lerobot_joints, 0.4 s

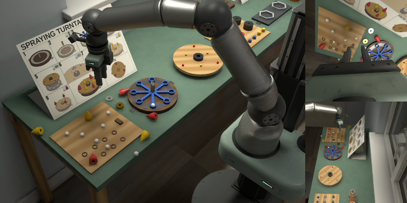R joints 45 28 -23 84 11 70 -6, 310 -484 183, 0 0 -100, -89 -46 0, 31. Torso joints 356. Camera 882 282 978, -53 -49 -69, -68 73 1
{"j1.pos": 45.0, "j2.pos": 28.2, "j3.pos": -22.6, "j4.pos": 84.2, "j5.pos": 11.1, "j6.pos": 69.8, "j7.pos": -6.2, "grip.pos": 28, "t1.pos": 356.4}

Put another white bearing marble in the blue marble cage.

{"j1.pos": 45.1, "j2.pos": 29.1, "j3.pos": -22.3, "j4.pos": 85.6, "j5.pos": 11.5, "j6.pos": 67.7, "j7.pos": -6.5, "grip.pos": 28, "t1.pos": 356.3}
